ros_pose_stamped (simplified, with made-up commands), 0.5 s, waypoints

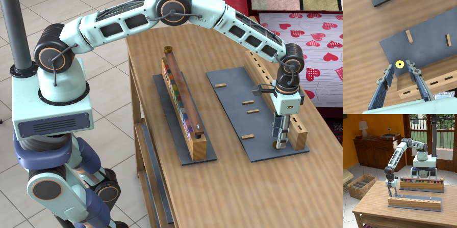R 641 -196 55, 0 1 -100, 12 99 1, 42. Base. Camera 57 -1341 1169, 17 76 -63, 97 -23 -1
pose: {position: {x: 0.6409, y: -0.1960, z: 0.0548}, orientation: {x: -0.059, y: -0.998, z: -0.003, w: 0.002}}
gripper: {position: 0.0420}
base: {forward: 0.0000, left: 0.0000, turn_left: 0.000}

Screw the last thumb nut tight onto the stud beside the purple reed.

pose: {position: {x: 0.6406, y: -0.1955, z: 0.0337}, orientation: {x: -0.060, y: -0.998, z: -0.003, w: 0.000}}
